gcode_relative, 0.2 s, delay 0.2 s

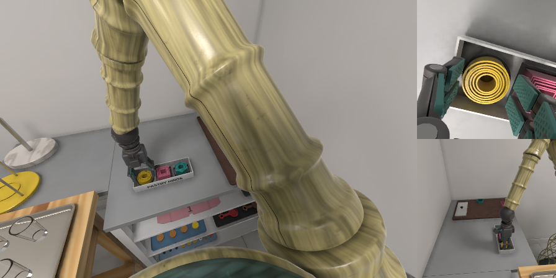R 649 51 894, -2 -1 -100, -10 -99 1, 67. Base. Head -24 41. Camera 128 -34 1479, 69 -31 -66, -41 -91 0

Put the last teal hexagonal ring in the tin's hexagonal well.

G91 G1 X4.4 Y-33.7 Z8.3 A0.0 B-0.1 C-3.0 S76.4
